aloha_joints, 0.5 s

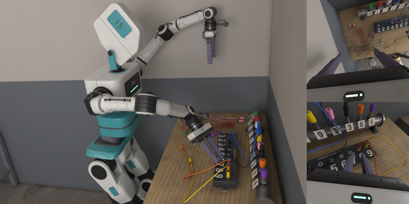R joints 101 21 -124 96 -127 75 -62, 606 -184 877, 60 -34 -72, -49 -87 0, 27. L joints 141 28 -134 52 133 -107 13, 517 323 1216, 0 0 -100, 0 -100 0, 128. Torso joints 342. Base. Camera 746 -1303 1659, -33 86 -39, 94 31 -11
[2.462, 0.484, -2.338, 0.909, 2.318, -1.859, 0.228, 1.00, 1.765, 0.359, -2.158, 1.677, -2.209, 1.303, -1.082, 0.21, 0.342, 0.000, 0.000, 0.000]

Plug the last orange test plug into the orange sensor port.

[2.462, 0.483, -2.338, 0.909, 2.318, -1.859, 0.228, 1.00, 1.753, 0.363, -1.916, 1.665, -1.709, 1.406, -1.103, 0.21, 0.342, 0.000, 0.000, 0.000]
